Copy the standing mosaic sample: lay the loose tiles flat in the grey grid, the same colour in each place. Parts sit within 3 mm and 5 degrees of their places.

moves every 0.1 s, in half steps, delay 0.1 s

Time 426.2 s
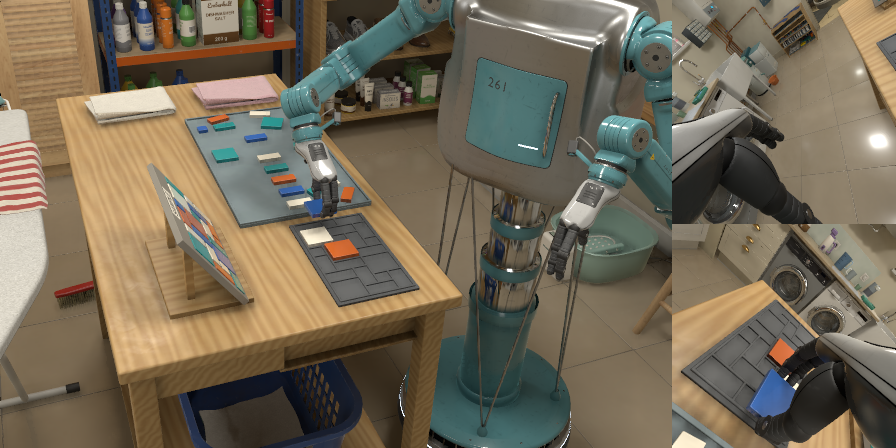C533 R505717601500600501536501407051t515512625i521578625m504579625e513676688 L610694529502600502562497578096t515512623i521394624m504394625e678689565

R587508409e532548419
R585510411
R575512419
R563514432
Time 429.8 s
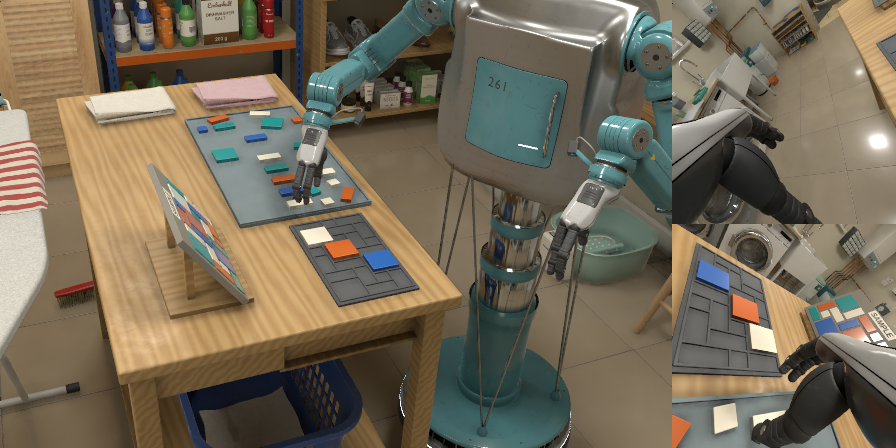C533 R490717627496600499460498408066t515506625i521587625m504588625e533672717 L610694529501600503562497578096t515512623i521394624m504394625e678689565

R448500613502542500500e559486542
R450502615500542498500
R455502618500542498500
R457502620502542500500
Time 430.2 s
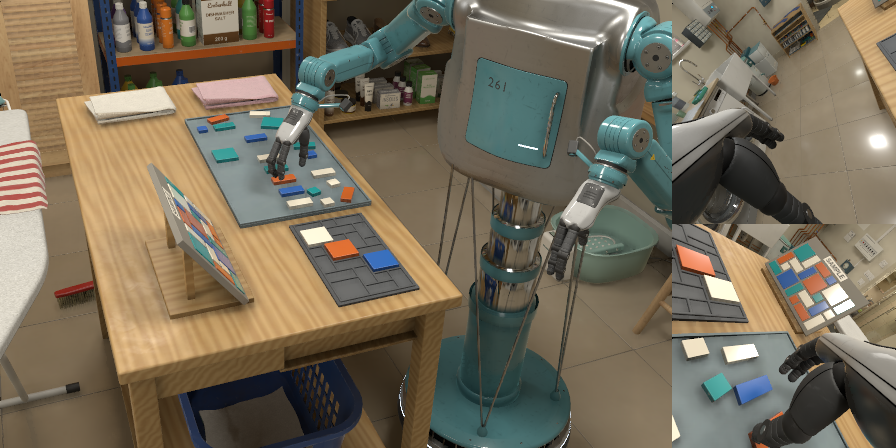C533 R481717648497600500437498422066t515506625i521587625m504588625e542670723 L610694529501600502562497578096t515512623i521394624m504394625e678689565

R461502619502542500500
R465504620500542500500
R469506620500542498500
R473506621500542498500
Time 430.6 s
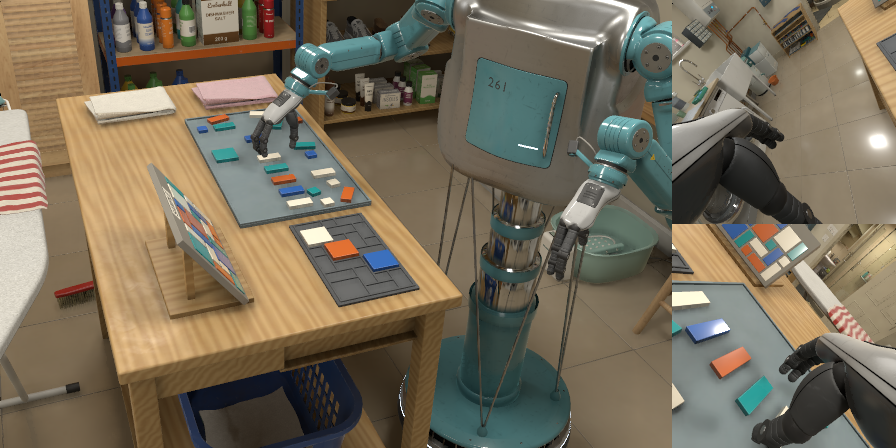C533 R472717674498600500417498445066t515506625i521587625m504588625e552668728 L610694529501600502562497578096t515512623i521394624m504394625e678689565

R476504622502542500500
R480506624502542500500
R484506623500542500500
R488508622500540500500
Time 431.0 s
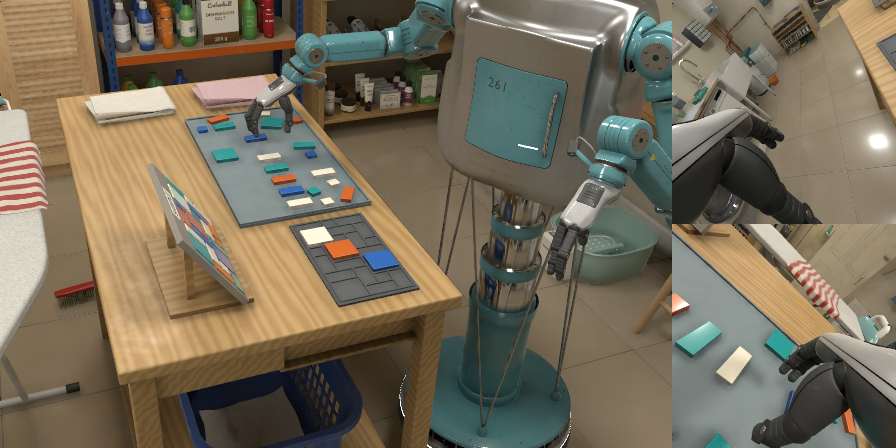C533 R467718699499600500404499473066t515506625i521587625m504588625e559667729 L610694529501600502562497578096t515512623i521394624m504394625e678689565

R492510609500536498500
R495512592502530498500
R496512568502522500500
R498512547502516500500
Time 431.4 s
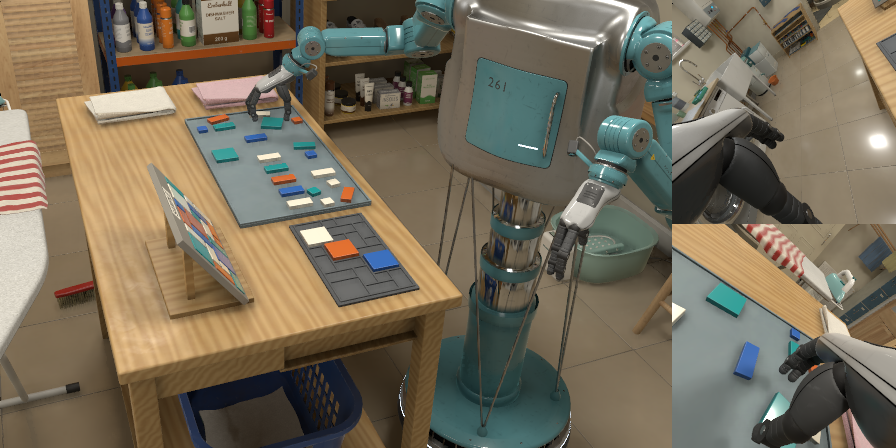C533 R465720723500600499400500499066t515506625i521587625m504588625e561666729 L610694529501600502562497578096t515512623i521394624m504394625e678689565

R500510524
hold
hold
hold
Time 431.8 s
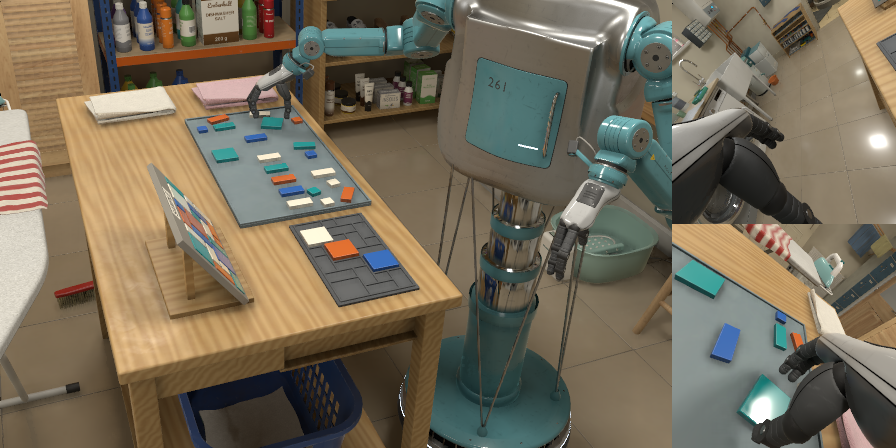C533 R465722729500600500400500506066t515506625i521587625m504588625e560667729 L610694529502600502562497578096t515512623i521394624m504394625e678689565

hold
R500520500
R502536500t500501500i500497500m500497500
R502530498t500504500i500495500m500495500
R500512500i500495500m500495500
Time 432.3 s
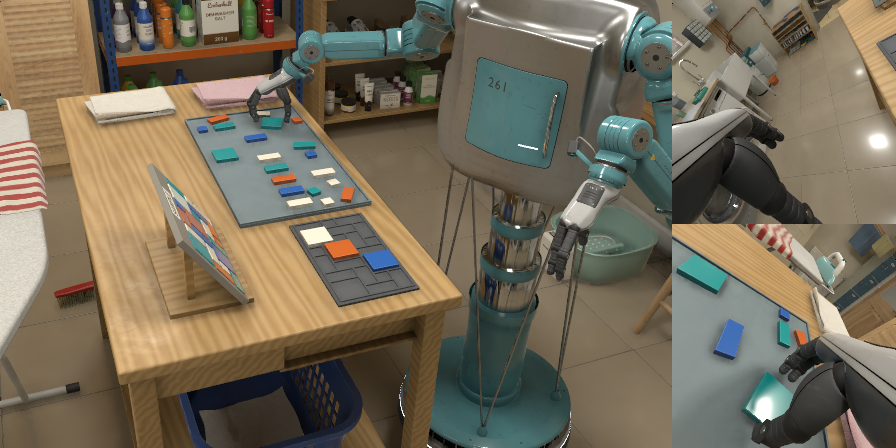C533 R465725729501600500400501506066t515506625i521587625m504587625e560668728 L610694529502600502562497578096t515512623i521394624m504394625e678689565

Ri500495500m500495500
Rt499503500i500495500m500495500
Rt499503500i500495500m500495500
Rt500503500i500495500m500495500
